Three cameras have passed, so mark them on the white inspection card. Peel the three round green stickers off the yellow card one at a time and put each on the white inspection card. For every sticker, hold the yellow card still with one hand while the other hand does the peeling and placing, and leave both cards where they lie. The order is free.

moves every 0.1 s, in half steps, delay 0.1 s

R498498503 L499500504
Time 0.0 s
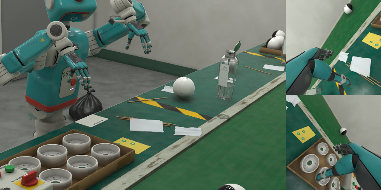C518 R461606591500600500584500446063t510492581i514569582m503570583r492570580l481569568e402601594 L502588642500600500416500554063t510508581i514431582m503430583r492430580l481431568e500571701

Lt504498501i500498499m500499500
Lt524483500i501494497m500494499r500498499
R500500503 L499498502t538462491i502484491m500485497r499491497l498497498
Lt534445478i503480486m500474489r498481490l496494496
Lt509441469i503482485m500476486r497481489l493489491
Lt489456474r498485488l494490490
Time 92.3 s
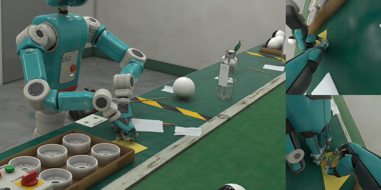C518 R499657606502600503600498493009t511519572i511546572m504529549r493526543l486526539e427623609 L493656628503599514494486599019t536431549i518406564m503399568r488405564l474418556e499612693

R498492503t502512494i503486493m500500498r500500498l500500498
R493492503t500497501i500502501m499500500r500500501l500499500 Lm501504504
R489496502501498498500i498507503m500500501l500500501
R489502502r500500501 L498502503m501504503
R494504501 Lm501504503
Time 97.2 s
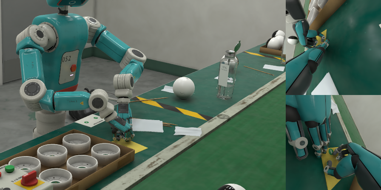C518 R496657604502600503600498493010t511517572i511546573m504529549r494526543l486526538e424623608 L493656628503599515494485599019t536431549i518406564m503399567r488405564l474418556e499612693

R495500494t500497500
R495500497t500501500i500500499
Rt501512496i502489496m500500499r500501499l501501499 Lm500504505
Rt502522490i504480489m500500498r500500498l501500498
Rt504527482i506477482l501500498 Lm500505505
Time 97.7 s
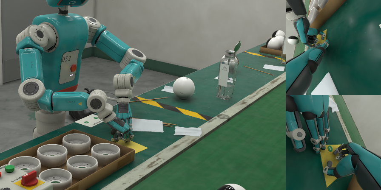C518 R495657603502600503600498493005t511521570i512543571m504529548r494527543l486526539e423622607 L493656628503599515494485599019t536431549i518406564m503398567r488405564l474418556e499612693

Rt499492503i498507504m500500501r500500501l500500501
R499492504l500500501
R503488507
R511490512500506500500i499505502l500500501 Lm500505505
R517494517500512500500
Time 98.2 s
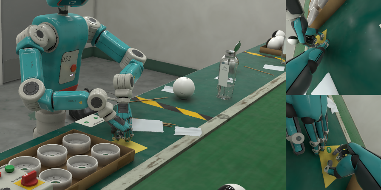C518 R495656603502600503600498493007t511519571i511544573m504529549r494526543l486526539e424622607 L493656628503599515494486599019t536431549i518406564m503399567r488405564l474418556e499612693

R517496517500510500500
R512500514
R506504509
R501506506 Lm500506505
R499506502
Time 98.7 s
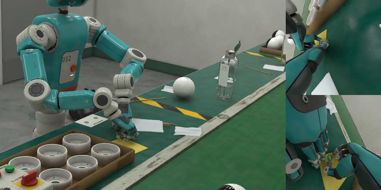C518 R499656606502600503599498487010t511517572i511545573m504529549r494527543l486526540e427623609 L493656628503599515494486599019t536431549i518406564m503399567r488405564l474418556e499612693

R499504502
R498502503 Lm500504505
R498502503 Lm500503504
Lm500504505
Lm500506506
Rt501499501
hold
Lm500506506
R499498502i500500501 Lm500506507
R500494503
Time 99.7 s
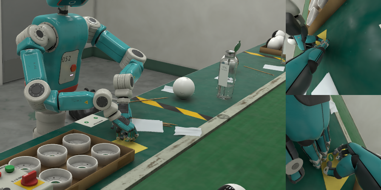C518 R499657606502600503599498487010t511517572i511545573m504529549r494527543l486526540e427624609 L493656628503599515494485599019t536431549i518406564m503399567r488405564l474418556e499612693

R500494503 Lm500506506
R500498503 Lm500505506
hold
R499502502 Lm500506506
R499504502 Lm500509508
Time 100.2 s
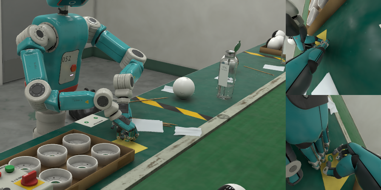C518 R500657606502600503599498487011t511516572i511545574m504529549r494527543l486526540e428624609 L493656628503599515494486599019t536431549i518406564m503398567r488405564l474418556e499612693

Rt500501500
Lm500506505
Rt499501500i500500499
hold
Lm501506506
L498500503
R499502502500500503500i500500501
R499502502499500504500
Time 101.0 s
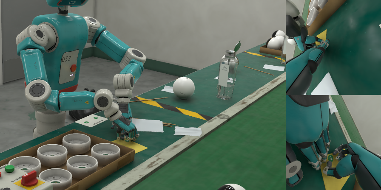C518 R500657606502600503599498487010t511517572i511545572m504529549r494527543l486526540e428624610 L493656628503599515494485599019t536431549i518406564m503399567r488405564l474418556e499612693

hold
hold
Rt500504501i500496501
Lm501506507
R496500502
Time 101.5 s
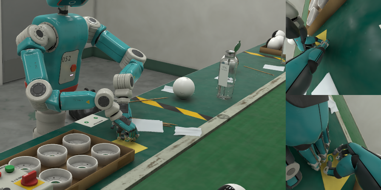C518 R500657606501600503599500487009t511517572i511545572m504529549r494527543l486526540e428623610 L493656628503599515494485599019t536431549i518406564m503399567r488405564l474418556e499612693

Rt501503500i501495500 Lm501505506
Rt500497500i500495500 Lm501506506
R499502502t500499499i500499499 Lm501508507
Rt501503498i501496498m500500499r500500499l500500499
Ri501496498m500500498r500500498l500500498 Lm500506505
Rt501505499i501495499 Lm500504504
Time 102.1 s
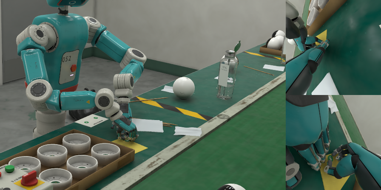C518 R500657606501600503599500487006t511519572i512541572m504528549r494527543l486526539e428623610 L493656628503599515494486599019t536431549i518406564m503400568r488405564l474418556e499612693

Rm500500498r500500498
Rm500500498r500500498l501500498 Lm501505505
Ri500495498m500500498 Lm501504505
hold
hold
Ri501495498m500500498r500501499 Lm501507506
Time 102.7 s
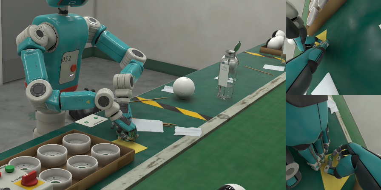C518 R500657606501600503599500487005t511519572i512541573m504529545r494526540l487526536e428623610 L493656628503599515494485599019t536431549i518406564m503399568r488405564l474418556e499612693

Lm501505504
Lm501506506
Lm500504504
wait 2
R496494502
R496488502 Lm501504504
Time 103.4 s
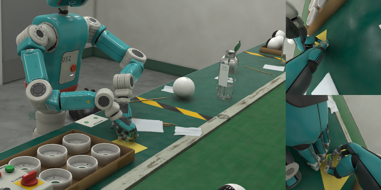C518 R500657606500600503599500487005t511519572i512541573m504529543r494527539l487526536e428623610 L493656628503599515494485599019t536431549i518406564m503399567r488405564l474418556e499612693

R498484503t500504499i500496499m500501500l500501499
R500484503
R499490502t499502501i500498502m500500506r500499505l500500504
Rt500502502i500498502l500499504
R498498503t500502501i500498501
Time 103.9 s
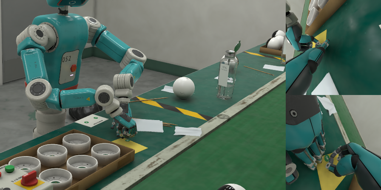C518 R500654606500600503599500487000t511525571i512535572m504529546r494527541l486526537e428622609 L493656628503599515494485599019t536431549i518406564m503399567r488405564l474418556e499612693

Rt500504501
Rt500494500i499508500 Lm501504505
R499500504t500490500i499511500
R499502504501500498500t500491499
hold
R499502502 Lm501505505
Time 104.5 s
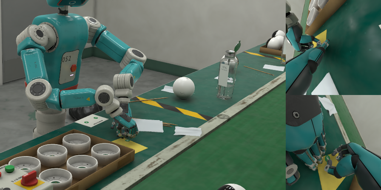C518 R500654606501600503599500487008t511519572i511543573m504529549r494526544l486525539e428623609 L493656628503599515494485599019t536431549i518406564m503399567r488405564l474418556e499612693

Lm501506505
hold
Lm501504504
R498500503 Lm500505504
L499502504m500505505
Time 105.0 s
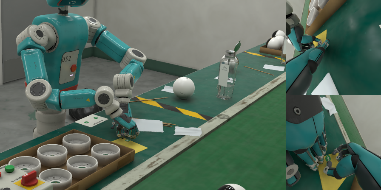C518 R500655606501600504599499487010t511517572i511545573m504529549r494526544l486525539e428623609 L493656628503599515494485599019t536431549i518406564m503399567r488405564l474418556e499612693

Lm500504504
Lm501503504
R499504502
R498508503498502499500
R498508503 Lm500505505
R498506503
